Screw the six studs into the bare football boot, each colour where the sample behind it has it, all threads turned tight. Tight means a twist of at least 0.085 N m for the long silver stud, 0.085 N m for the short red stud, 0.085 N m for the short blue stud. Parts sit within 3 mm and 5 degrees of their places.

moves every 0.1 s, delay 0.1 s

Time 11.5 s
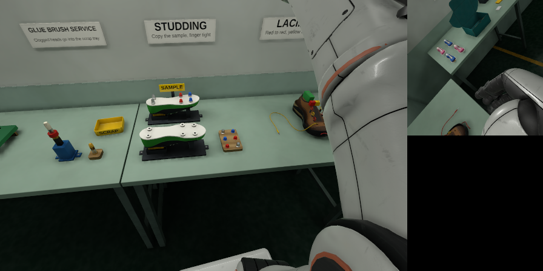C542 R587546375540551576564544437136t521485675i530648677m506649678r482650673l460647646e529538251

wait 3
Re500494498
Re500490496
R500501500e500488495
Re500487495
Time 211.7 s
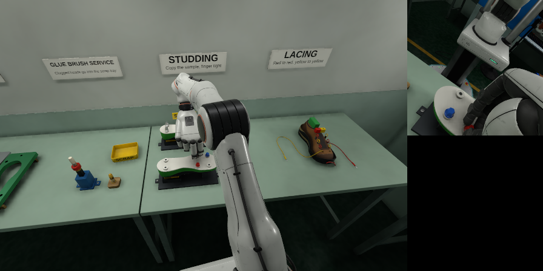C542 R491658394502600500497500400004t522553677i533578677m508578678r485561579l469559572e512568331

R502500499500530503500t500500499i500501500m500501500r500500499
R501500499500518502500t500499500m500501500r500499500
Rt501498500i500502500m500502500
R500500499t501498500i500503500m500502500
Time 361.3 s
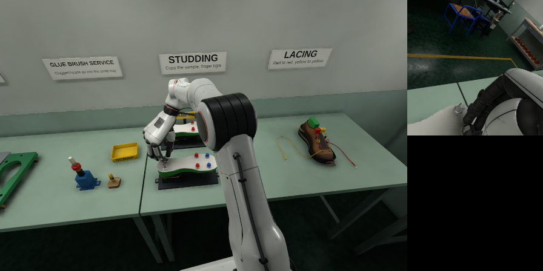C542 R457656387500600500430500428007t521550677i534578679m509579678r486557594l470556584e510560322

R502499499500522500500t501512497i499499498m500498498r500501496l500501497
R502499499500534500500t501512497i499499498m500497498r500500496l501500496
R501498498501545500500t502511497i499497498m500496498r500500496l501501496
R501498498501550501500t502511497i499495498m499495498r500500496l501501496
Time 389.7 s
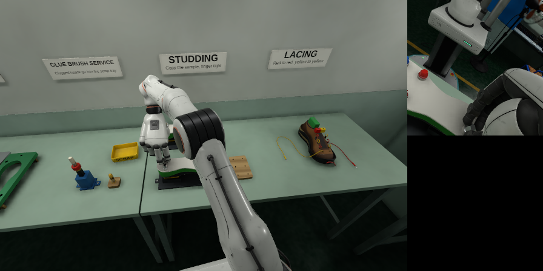C542 R457657387500600500509500400009t520550677i534580678m509582677r487559581l469559573e496575330

Rt501493500m500506501r499499506l501498505
Rt501496500i500506500r499499504
Rr500499508l501497504
R501498499500495500500i499500500l501499506
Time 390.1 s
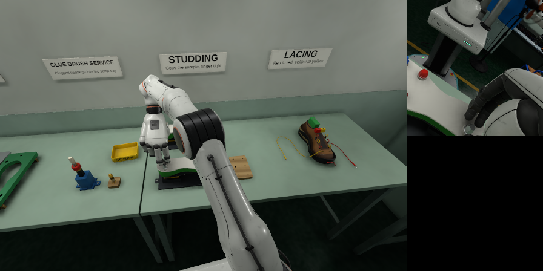C542 R457657387500600500509500400022t521544677i534588678m509588678r486557587l469556578e496575330

R501496499500486500500r500500506
R501494499500476500500l500501504
R501494498500465499500r500500502
R500495498500458499500
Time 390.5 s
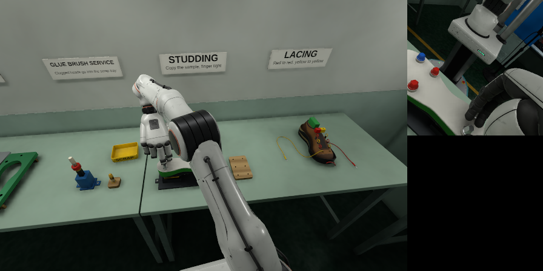C542 R457655387499600500543500410022t521545677i533588678m509588678r486557593l469555584e492575328

R500497498500452499500
R501498499500448499500
R501498498501445499500
R501498498501446499500
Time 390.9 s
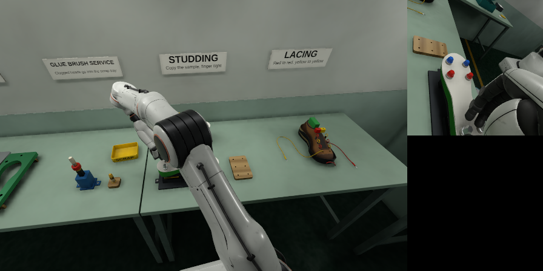C542 R457655387499600499593501464022t521545677i533588678m509588678r486557594l469556584e489566317

R501498498501445499500
R501499499501445499500
R500498498501447500500
R500498498501448500500
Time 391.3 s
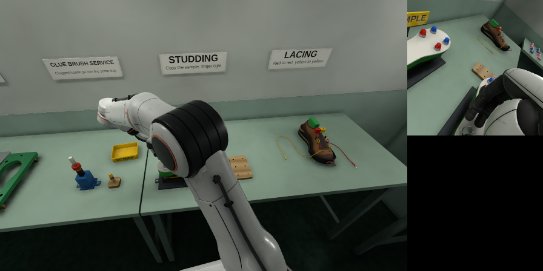C542 R457655387500600499590501543022t521545677i533588678m509588678r486557594l469556584e496551301

R501498498501449500500
R501499498501450501500
R501499498501451501500
R502498498501453501500
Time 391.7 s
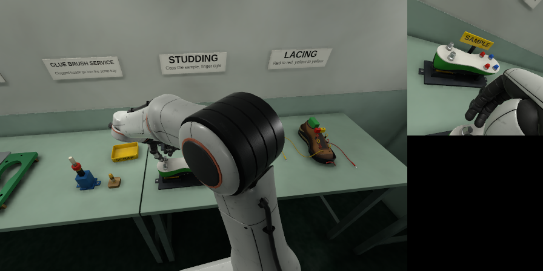C542 R457655387501600499535501594022t521545677i533588678m509588678r486557594l469556584e511542288

R502498497501457501500
R502498498501466502500
R501499499500474502500
R501499500500478502500
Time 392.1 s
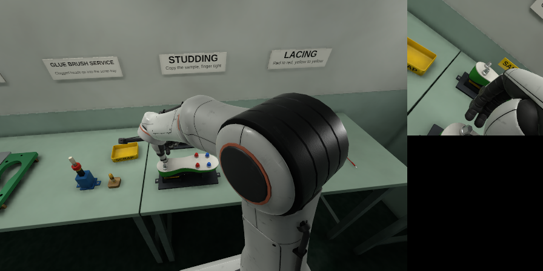C542 R457655387501600499482501598022t521545677i533588678m509588678r486557594l469556584e519539283

R501498500501481502500
R502498499501483501500
R502499499500485501500
R502499500500486501500
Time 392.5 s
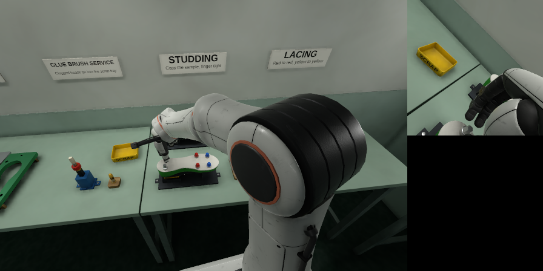C542 R457655387501600500456501590022t521545677i533588678m509588678r486557594l469556584e521539282

R502499501500486501500
R501499501500487501500
R501500500500486501500
R502500499500485500500
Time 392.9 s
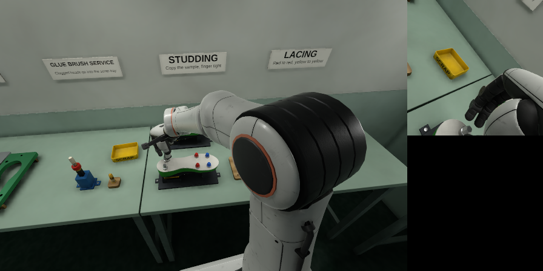C542 R457655387501600500438500579022t521545677i533588678m509588678r486557594l469556584e521539284

R502500500499483500500
R501500501499481501500
R501503501500478501500
R501504501500475501500
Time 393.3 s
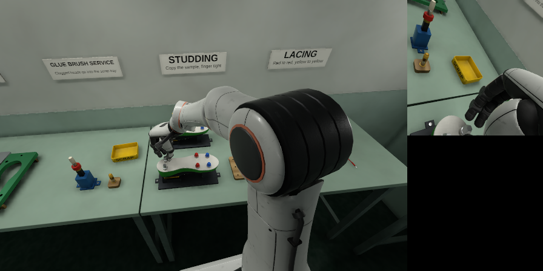C542 R457656387501600500418500558022t521545677i533588678m509588678r486557594l469556584e521540289

R501505500499475501500
R501505500499478500500
R502504500499483500500t500505500i500496500m500494500
hold
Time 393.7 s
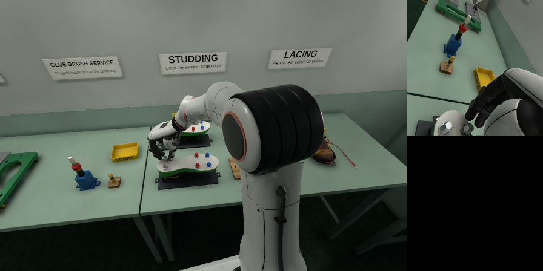C542 R457658388500600500404500528020t521546677i533587678m509586678r486557594l469556584e519543298

R502499499500498501500t500505500i500496500m500494500
Rt500505500i500496500m500494500
R501499499500500500500t500504500i500496500m500494500
Rt500505500i500495500m500494500
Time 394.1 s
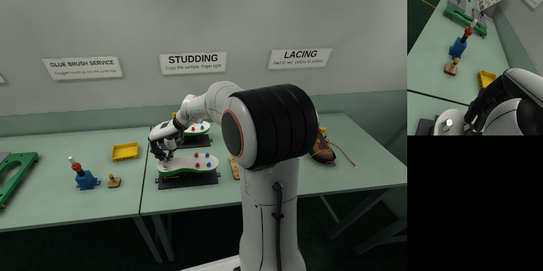C542 R457658388500600500403500526008t521551677i534583678m509578678r486557594l469556584e520544299

Rt500504498i500498499m500498498
Rt501515495i499494497m500495496r500501497l501500498
Rt503524491i498489496m499492495r500500496l501501496
Rt503527490i497487495m499491495r500500496
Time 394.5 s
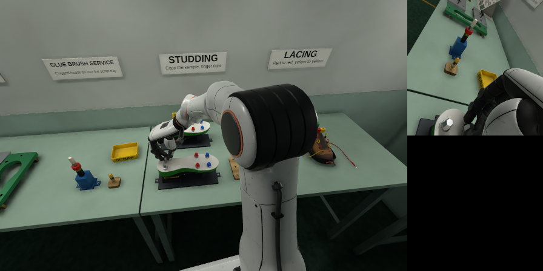C542 R457658388500600500404500526002t521554676i534582678m508573676r486557591l470556582e519544299

R500499499i497487495r500500496l501501496
Ri497485494m500495498r500500496l501501497
Rm500497499r500500496l501501497
Rr499501496l500501497
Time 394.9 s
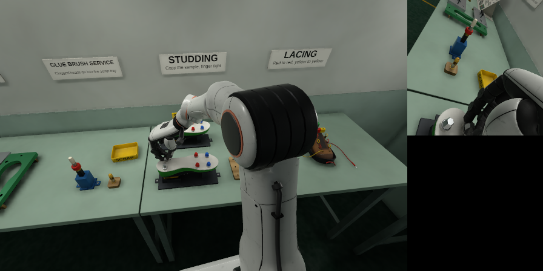C542 R457658388500600500404500526000t521555676i535581678m508569674r486557586l470557578e519544299

Ri497487496m500495498r499501496l500501497
R500499499500504500500
R500499499500513500500r500501497l500501497
R500499499500520500500
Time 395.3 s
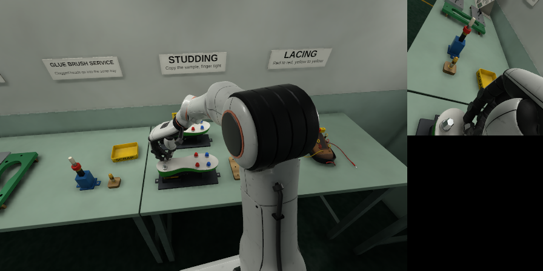C542 R457658388500600500406500535000t521555676i535581678m508569674r486558582l469559575e520543297

R500500498500524500500
R500500498501526500500t503526490i496486495m500495497r500502498l500500499
R500500498501525499500
R500501499501521499500
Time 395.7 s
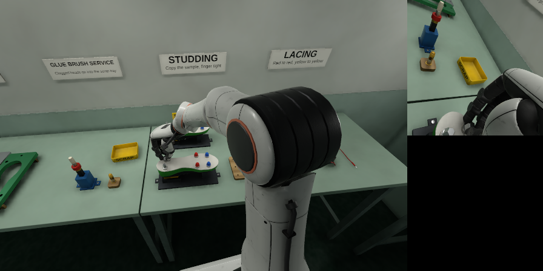C542 R457658387500600499425501566000t521556676i534582678m508568674r486560580l469559573e521540289

R500501499501518500500r499502499
R500501499501516500500
R500501499501515499500
R500501499500514499500
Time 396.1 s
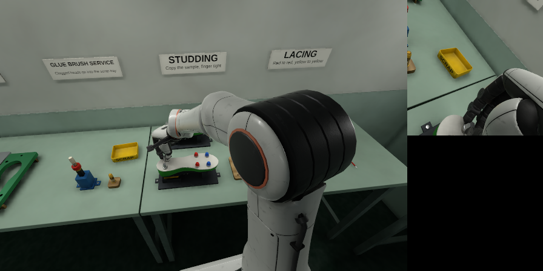C542 R457658387500600500444500583000t521556676i534582678m508569674r485561579l469559573e521539285

R500501499500513500500
R500502499500513500500
R500502499500513499500
R500501499500514499500
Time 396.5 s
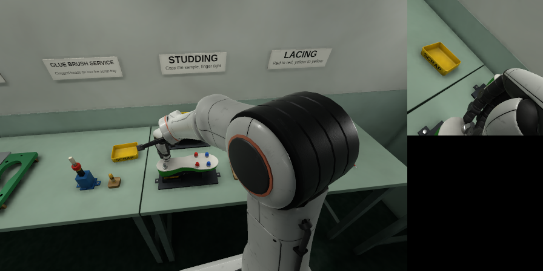C542 R457658387499600499461500592000t521556676i534582678m508569674r485561579l469559573e520539284

R500502499500516499500
R500502499500518499500
R501502499500522499500
R501502499500528499500
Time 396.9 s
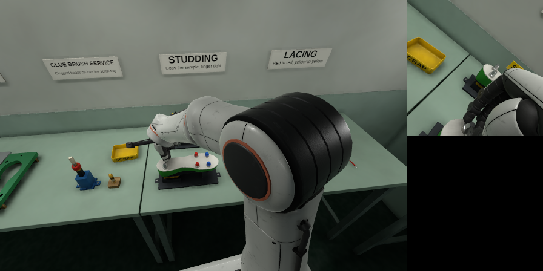C542 R458658387499600499488501599000t521556676i534582678m508569674r485561579l469559573e518539284

R500502499500532499500
R500502499500538499500
R501502499500544499500
R501502499500548498500
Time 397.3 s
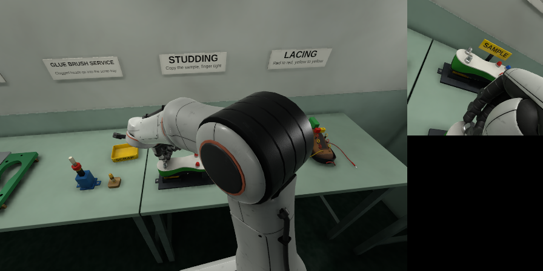C542 R457658387499600500543500590000t520557676i535582678m508568674r485561579l469559573e509542289

R501502499499549498500
R501502499499548499500
R502502498499545499500t506524491
R501501499499540499500
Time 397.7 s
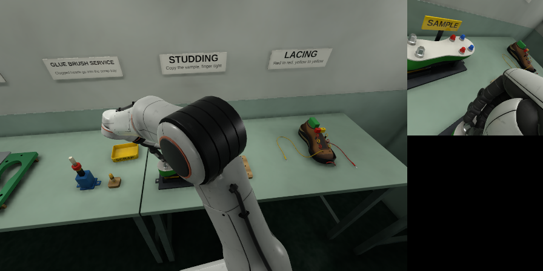C542 R457658387500600501591500541000t518557675i534581678m509569674r485561579l469559573e496552301

R501501499499532500500
R502501499499525500500
R503501499499517500500t508524491m499494498
R502501499499510500500
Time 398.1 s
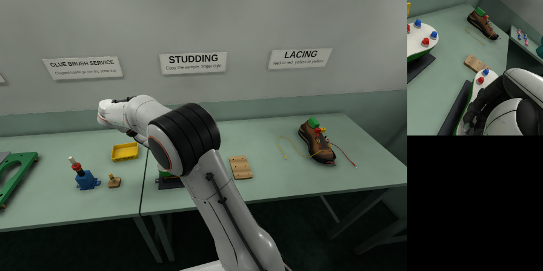C542 R456658387500600501600500505000t517557675i535581678m508569674r485561579l469559573e490559309

R503501499499505500500
R503501499t510525490
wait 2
R503500499t506513496i498493498m500497499
R503499499t499500500i500499500m500499500
R503498501t500499500i500501500m500501500
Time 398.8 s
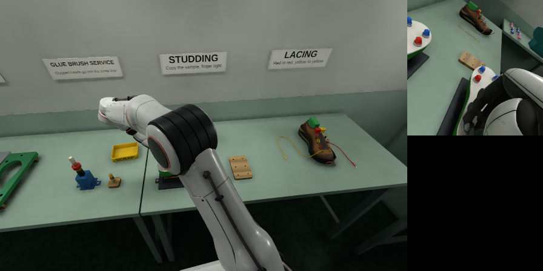C542 R456658387500600500600500501000t517556676i535581678m508569674r485561579l469559573e490560310

R503497502t500499500i500502500m500502500
R502497502t500500499i500503499m500504500
Rt501499499i500503499m500504500
Rt503493500i499507500m500515502r500498505l501498503
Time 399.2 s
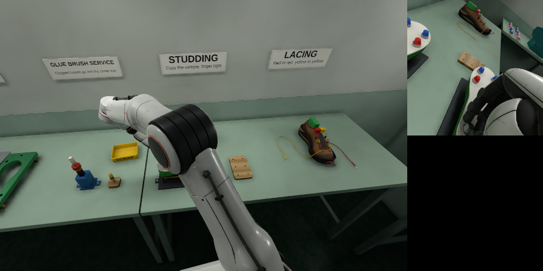C542 R457657387500600500600500500004t516552676i535583678m508571674r485561579l469559573e490560310

Rt505492500i499505500m501518503l501496505
Rt505493501r500497510l501498507
Rt502498500i499500500m501505501r500499506l501499505
R501498499m500500501r500500505
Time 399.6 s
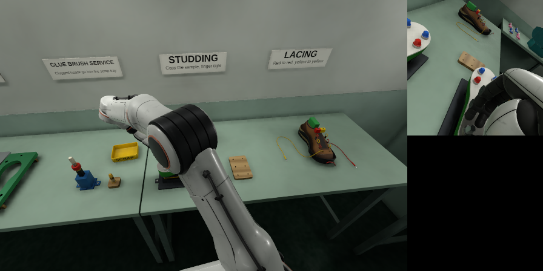C542 R457657387500600500600500500024t521544676i534588678m509589677r486558587l469556579e490560310

R501494499t500501500r500500503l501500502
R501486499r500500503l500500502
R505470499500497500500m500499500l500500502
R510456499500494500500r500499502l500500503
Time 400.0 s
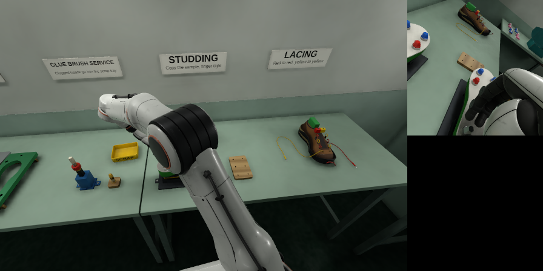C542 R457653387500600500600500501022t521545676i533588678m509589678r486558592l469556582e492558308

R525452498500490500500l501500502
R539457496500486500500t500496500i500504500m500504500
R548464496500485500500t500491500i500509500m500510500r500500501
R551471496500486499500t500490500i500510500m500510500
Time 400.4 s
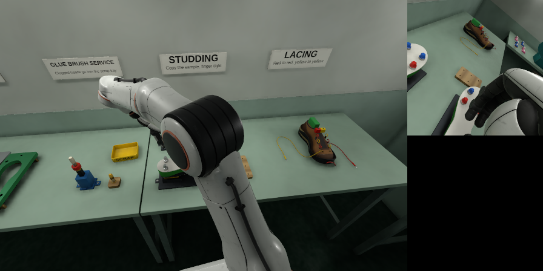C542 R469634386499600500598501518026t521543676i533590678m509590678r486557593l470556584e505546297

R547479496500489499500
R538485497500493499500
R528490498
R518495498
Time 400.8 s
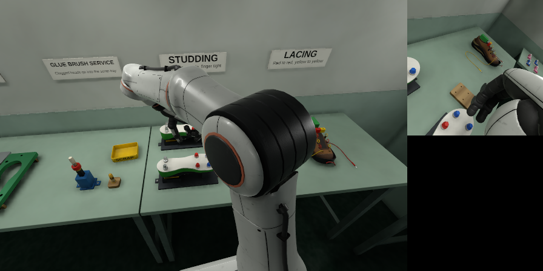C542 R487626385499600500595501532043t521535676i533599678m509599678r486557594l470556584e516540287

R509498499
hold
hold
hold
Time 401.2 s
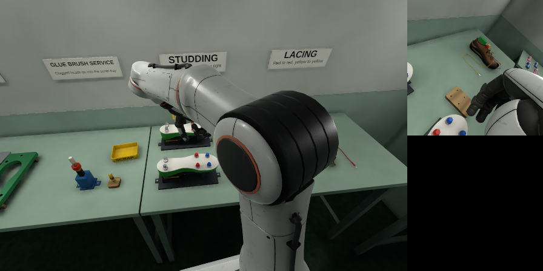C542 R490625385500600500595500532043t521534676i533599678m509599678r486557594l470556584e517540286

hold
R501496499t500503500i500498500m500497500
R501492499t500508500i500493500m500492500
R501489499t500501500i501500500m501500500
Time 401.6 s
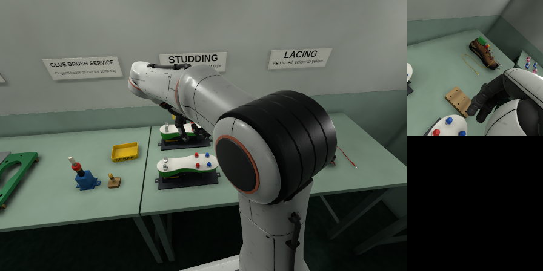C542 R490624385500600500595500532040t521536676i533598678m509597678r486557594l470556584e517540286

R501488498500499500500t501507499i500497500m500497499r500500498l500500499
R503486494500493500500t500500501i500498500m500497500r500499500l500500501
R505488490500485500500t500503500i500496500r500500501
R506503488500474500500t500502500i500496500m500496500r500500501l501500501
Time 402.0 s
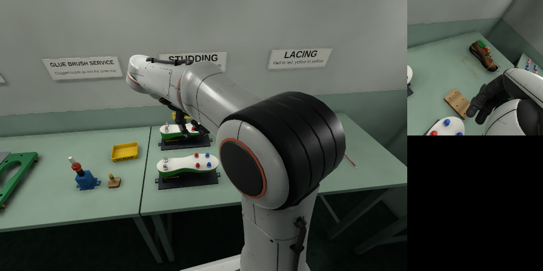C542 R491619384500600500592500539031t521541676i534593678m509592678r486557593l469556584e521538280

R505520489500464500500t500504500i500496500m500497500
R504528491500460501500t500502500i500499500m500499500
R503529493500458501500t501511497i499495498m500494498r500500497l500500497
R502527495501459501500t500501500i500498500m500499500r500500499l500500499
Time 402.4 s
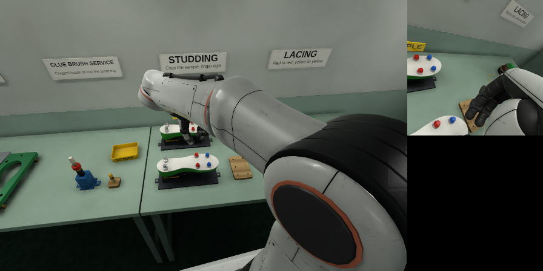C542 R492628380501600498559501581024t522544676i534590678m509589678r486557594l470556585e531537265

R502525496501463501500t500504499i500498500m500498499
R502523497501469502500t500509497i499496499m500496498r500501497l500500498
R501522498501472502500t500498501i500501501m500501501r500500501l500500501
R501522499501475501500t500502500i500499500m500499500r500500499l501500499
